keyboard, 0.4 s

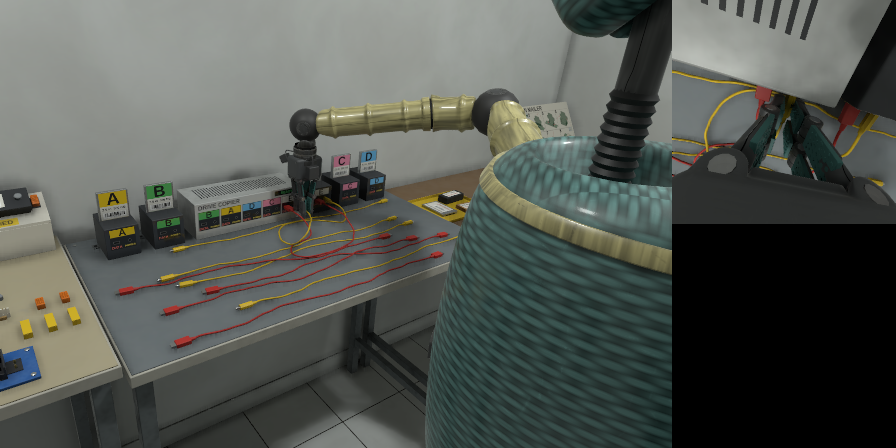R -61 543 1311, 0 100 0, 80 0 59, 11. Base. Camera 598, 2 41 91, 100 -6 0

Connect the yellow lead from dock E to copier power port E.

> a5 r1 w6 x11
